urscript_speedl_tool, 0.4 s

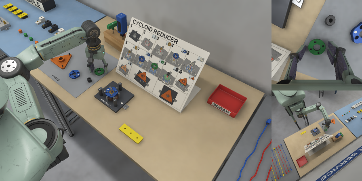R -213 807 820, 0 100 0, -98 0 19, 66. Base. Camera 831, -1 77 64, 100 2 0

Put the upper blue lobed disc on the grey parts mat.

speedl(in_tool([0.036, -0.027, -0.182, 0.03, -0.29, 0.36]), a=5)
rq_move(114)
set_base([0.000, 0.000, 0.000])
